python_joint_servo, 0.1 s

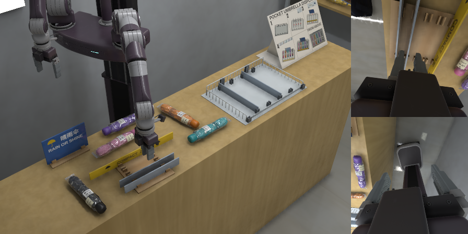R joints -27 13 20 116 0 31 28, 349 -38 1209, 0 0 -100, 0 -100 0, 94. L joints 40 65 14 53 -1 49 -64, 464 537 1063, -2 1 -100, -42 -91 0, 24. Torso joints 956. Base. Camera 1510 1236 2277, -68 -37 -63, -48 88 -1
right.servo_j([-0.479, 0.235, 0.349, 2.018, -0.001, 0.539, 0.480])
right.gripper.move(0.094)
left.servo_j([0.704, 1.140, 0.240, 0.917, -0.022, 0.850, -1.118])
left.gripper.move(0.024)
torso.move(0.956)
base.move(0.000, 0.000, 0.000)

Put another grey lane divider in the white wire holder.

right.servo_j([-0.479, 0.236, 0.349, 2.018, -0.001, 0.540, 0.480])
left.servo_j([0.693, 1.235, 0.228, 0.848, -0.019, 0.828, -1.108])
